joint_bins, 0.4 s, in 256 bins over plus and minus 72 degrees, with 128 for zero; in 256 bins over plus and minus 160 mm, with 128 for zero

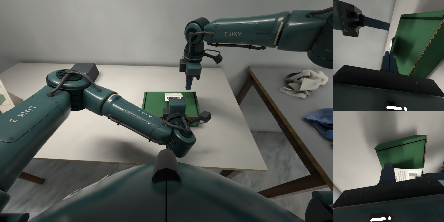R joints 105 19 -111 75 -72 79 -38, 542 -94 134, 1 0 -100, -100 0 -1, 0. L joints 81 5 -110 115 4 -108 22, 460 -33 130, 97 1 -25, -25 0 -97, 0. Torso joints 325. Base. Head 0 49. Camera 107 -1 470, 66 0 -75, 0 -100 0

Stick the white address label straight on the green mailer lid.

128 128 128 128 128 128 128 0 122 125 121 124 123 128 134 1 129 128 128 128 128 128
